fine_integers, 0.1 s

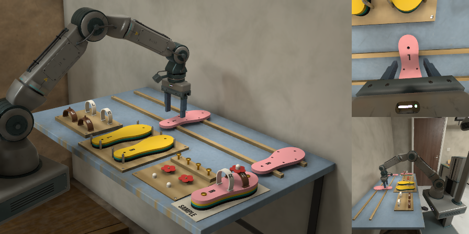R 622 -209 58, 0 0 -100, 17 98 0, 70. Base. Camera -775 -1236 719, 75 55 -37, 60 -80 3
62242,-20864,5764,2721,31283,69,7040,0,0,0

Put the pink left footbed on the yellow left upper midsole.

62192,-20946,5553,2722,31281,67,7040,0,0,0
